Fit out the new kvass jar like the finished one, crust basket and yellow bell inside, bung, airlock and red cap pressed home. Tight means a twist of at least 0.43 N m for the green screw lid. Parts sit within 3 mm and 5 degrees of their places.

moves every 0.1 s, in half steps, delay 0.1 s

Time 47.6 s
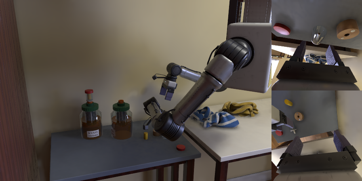C518 R544631627471596493479500598094e633613646 L543664582550585515471501596062e534618495

L500500500
hold
hold
L505524503500504500500
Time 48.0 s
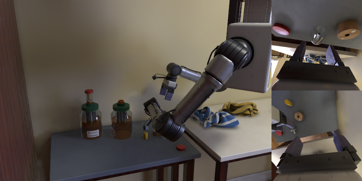C518 R544631627471596493479500598094e633613646 L543664582550585516470500595062e534619495

L509548504500508500500
L513556505
L513548504500502500460e511506514
L509532502500502500460
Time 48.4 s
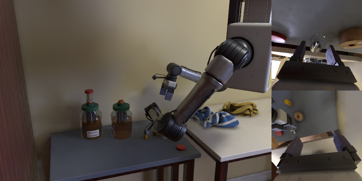C518 R544631627471596493479500598094e633613646 L546675583551585513474500597062e537621498

L502514502500500500460
hold
L500500500500500500460
L500498500500500500460
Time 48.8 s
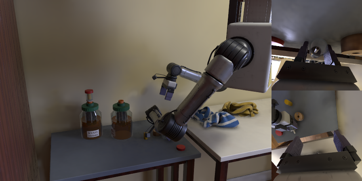C518 R544631626471596493479500598094e633613646 L546677583551585513474500597040e538621498

L500498500500500500460
hold
hold
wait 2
L490466500498500509500
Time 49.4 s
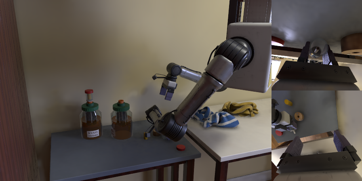C518 R544631627471596493479500598094e633613646 L546677583551585513474500597039e538621498

L480432502495500517500
L468424504495500524500
L462432506491500528500
L458436506490498533500
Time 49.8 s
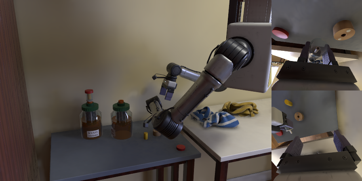C518 R544631626471596493479500598094e633613646 L540662584536593509474500597039e531616498

L455436507491498535500
L453434508491500535500
L453434508489500535500
L451436508489500537500
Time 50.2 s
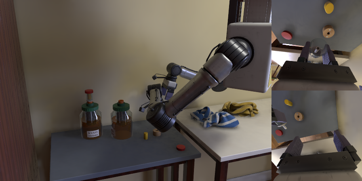C518 R544631626471596493479500598094e633613646 L530648585510599503473500596039e524609503

L451438508491500536500
L450438506491500535500e467456527
L448440506489500535500e467452529
L447442509489498535500e461438530
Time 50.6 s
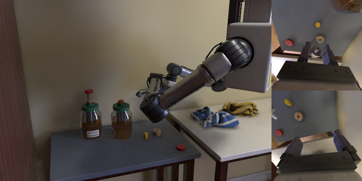C518 R544631626471596493479500598094e633613646 L519635587484599495473500596039e517599508

L447444511491498535500e457424529
L442444508491500535500e456416527
L442446508489500535500e463414528
L442450508489500535500e469414529
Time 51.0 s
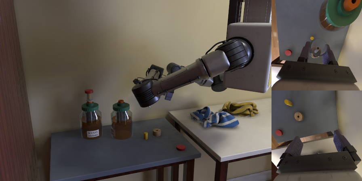C518 R544631626471596493479500598094e633613646 L507623588459590487472501596039e508582515

L441454510491500536500e479426529
L437458511491500536500e489448525
L435462511491500535500e495462524
L431470512489498535500
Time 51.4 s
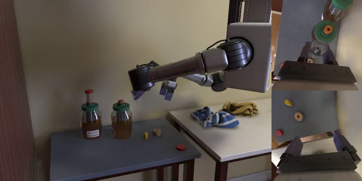C518 R544631626471596493479500598094e633613646 L494614590436575481472500596039e505570520

L429476512491498535500
L437484513492500530500
L447492509493500524500
L463498507495502515500
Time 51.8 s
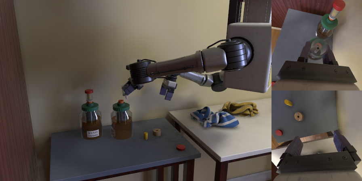C518 R544631626471596493479500598094e633613646 L480610593422557476471500596039e506566525

L476498505498502511500
L486500503499500506500
L492500502
L496500501498500502500
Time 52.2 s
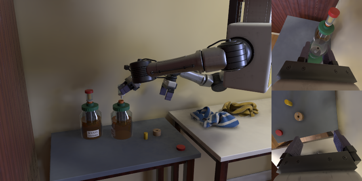C518 R544631626471596493479500598094e633613646 L476610594419553475471500596039e506566526

hold
hold
L500514500
L500526500
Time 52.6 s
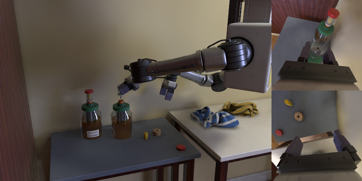C518 R544631627471596493479500598094e633613646 L476611594418552475471500596039e506567526

L500530500e505510505
L500526500e503504505
L502528500e505510503
L502526500
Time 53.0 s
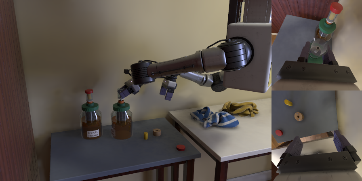C518 R544631627471596493479500598094e633613646 L475617593418552475471500596039e508569527

L500522500
L498522500
L498526498
L498530498
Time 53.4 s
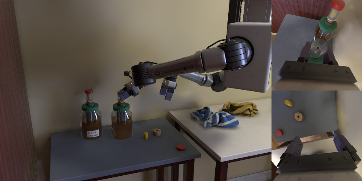C518 R543631626471596493479500598094e633613646 L475618594418551474470500596039e508570528

L498530498
hold
L500520498
L502510500
L502502500
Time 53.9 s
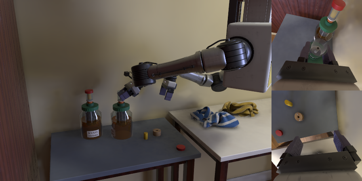C518 R543631626471596493479500598094e633613646 L475618593418551475471500596039e508571527

L504498501
L504496501
hold
hold
L502496502500500498517
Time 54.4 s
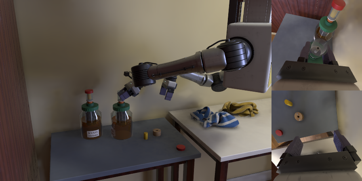C518 R544631627471596493479500598094e633613646 L475618593418552475471500596039e508570527

hold
L504496501
hold
hold
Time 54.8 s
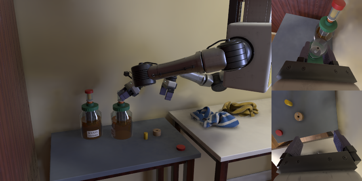C518 R544631626471596493479500598094e633613646 L476618594418552475471500596050e508570527

hold
hold
hold
L517486505
L547462513
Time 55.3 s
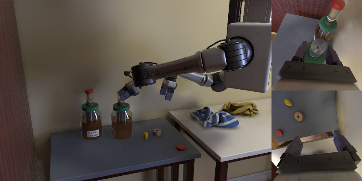C518 R544631626471596493479500598094e633613646 L477617594419552475471501596056e508570527

L566464515503500493500e500486512
L564492503505500485500e500500502
L553522491506500478500e499516486
L543548481507500472500e499530476
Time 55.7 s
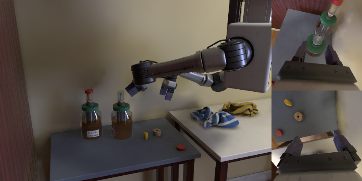C518 R544631627471596493479500598094e633613646 L490614595424561477471500596056e508570527

L538564476510500467488e499538465
L538568476511500465500
L540570476511500463500
L540572476511500463500
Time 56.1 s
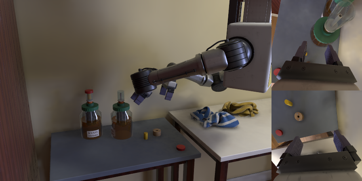C518 R544631627471596493479500598094e633613646 L499628590442579482471500596056e508579519

L536574476511500463500
L535574481511500465500e507536464
L533572481511500465500
L531572483511500463500
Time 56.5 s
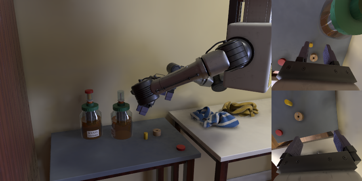C518 R544631627471596493479500598094e633613646 L506644586465593490471500596044e510587511

L528574486509500464500
L522576489511500463500
L515568495510500467500
L509556496507500474500
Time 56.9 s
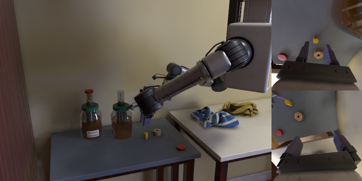C518 R544631626471596493479500598094e633613646 L511660583491600497471501596044e514595505

L506538501507500482500e507512496
L502522502504500491500
L498508500501500496500
hold
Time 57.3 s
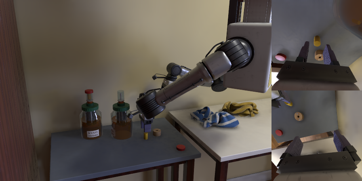C518 R544631626471596493479500598094e633613646 L512666583500600500471500596044e515597505

hold
hold
L500520500
L500538502500500500475
L502532502
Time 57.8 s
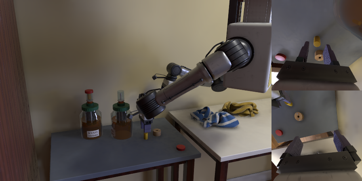C518 R544631626471596493479500598094e633613646 L512669583500600500471501596044e516599506

L502514502
hold
hold
hold
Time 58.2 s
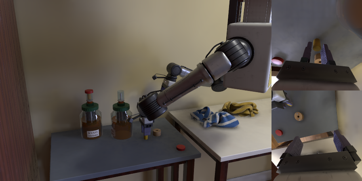C518 R544631626471596493479500598094e633613646 L512672584500600500471500596023e517600506

L500500500
hold
L498500500500500500496
L500494500
L498462500
L494428501
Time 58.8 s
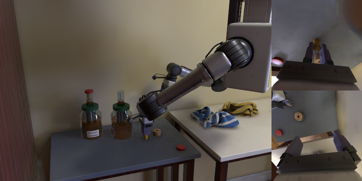C518 R544631627471596493479500598094e633613646 L512670583500600500471501596022e516599506

L489416504
L487418505e474462495
L485412505e473456497
L481402506e473454497
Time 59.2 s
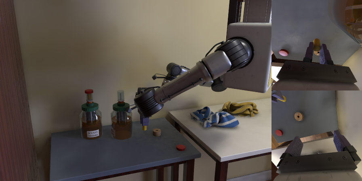C518 R544631627471596493479500598094e633613646 L510652584500600500471500596022e511590504

L477400507e476454501
L475400507
L473400507
L469402508
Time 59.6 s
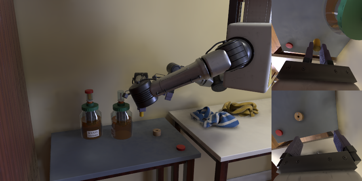C518 R544631627471596493479500598094e633613646 L505631586500600500471500596022e506581504

L469410510
L467416511
L462416512
L452418514e488448521
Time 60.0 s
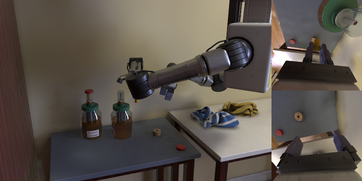C518 R544631627471596493479500598094e633613646 L498611588501600500471500596022e503572507

L436428519e491448526
L427444523e497456533
L433472522
L446494517
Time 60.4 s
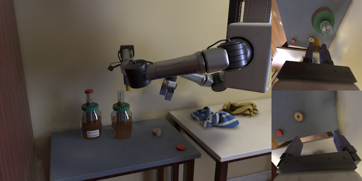C518 R544631627471596493479500598094e633613646 L484597592501600500471501596022e502562514

L465506509
L481506506500500502500
L490504502
L494502501
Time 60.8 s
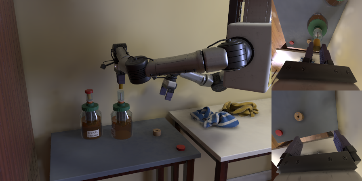C518 R544631626471596493479500598094e633613646 L477598594500600500471500596022e502561517

hold
hold
hold
L500520502
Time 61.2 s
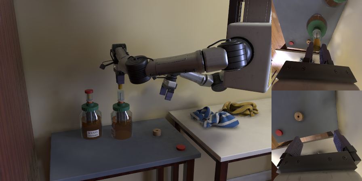C518 R544631627471596493479500598094e633613646 L477598594500600500471500596022e502561517

L502538502
L502544500
L502540500
L500530500
